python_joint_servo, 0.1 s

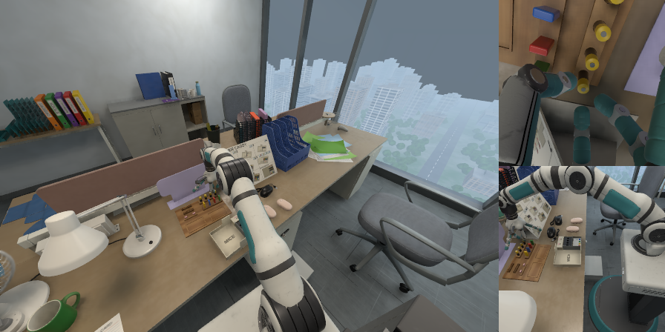R joints 5 57 58 0 65 29, 758 -60 830, 0 0 -100, 83 -56 0, 28, tips 0 -22 147, 112 -36 130, 13 18 147, -13 18 147, -113 -37 129. Torso joints 589. Base. Camera 18 141 1550, 68 -42 -60, -52 -85 0
arm.servo_j([0.086, 0.987, 1.019, 0.000, 1.134, 0.505])
arm.gripper.move(0.028)
arm.move_thumb(0.000, -0.022, 0.147)
arm.move_index(0.112, -0.036, 0.130)
arm.move_middle(0.013, 0.018, 0.147)
arm.move_ring(-0.013, 0.018, 0.147)
arm.move_little(-0.113, -0.037, 0.129)
torso.move(0.589)
base.move(0.000, 0.000, 0.000)

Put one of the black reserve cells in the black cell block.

arm.servo_j([0.087, 0.999, 1.013, 0.001, 1.128, 0.503])
arm.move_thumb(0.000, -0.022, 0.146)
arm.move_index(0.114, -0.037, 0.128)
arm.move_middle(0.012, 0.018, 0.147)
arm.move_ring(-0.014, 0.018, 0.147)
